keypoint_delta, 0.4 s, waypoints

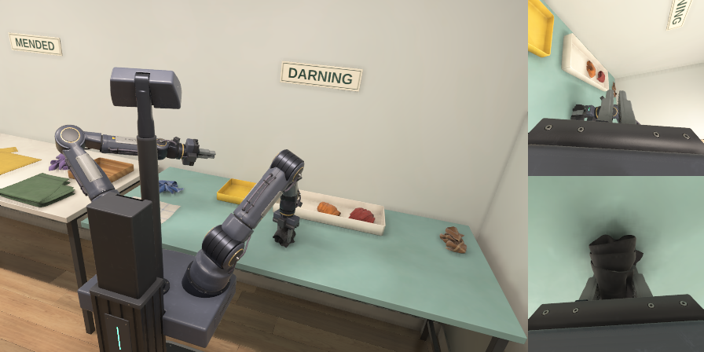R 155 840 1267, 0 100 0, 81 0 -59, 40. L -188 505 1369, 90 18 39, 28 -93 -24, 8. Base. Camera 861, 3 40 92, 100 -8 0

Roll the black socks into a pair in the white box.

R502501499505499497489500508 L501500499500496501498504503 B500500500
